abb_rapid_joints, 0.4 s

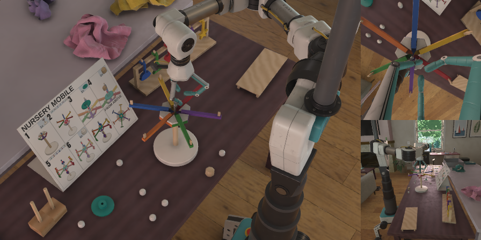R joints 81 40 -80 111 -96 96 -17, 431 -87 238, 0 0 -100, -6 -100 0, 9, tips 0 0 200, 14 8 146, -13 8 146. Torso joints 398. Base. Camera -130 863 1574, 31 -52 -79, -86 -50 -1
MoveAbsJ [81.0,40.5,-80.2,110.8,-96.0,95.7,-17.0], vmax, fine, tool0;
g_MoveTo 8.5;
Set_thumb [0.0,-0.2,199.7];
Set_index [14.0,7.9,146.0];
Set_middle [-13.5,8.1,145.9];
Set_torso [397.7];
Set_base [0.0,0.0,0.0];

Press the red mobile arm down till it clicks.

MoveAbsJ [79.2,40.7,-81.2,110.1,-98.1,94.0,-17.9], vmax, fine, tool0;
g_MoveTo 8.9;
Set_thumb [0.0,-0.2,199.8];
Set_index [14.1,7.9,145.9];
Set_middle [-13.3,7.5,146.2];
Set_base [0.2,0.2,0.0];
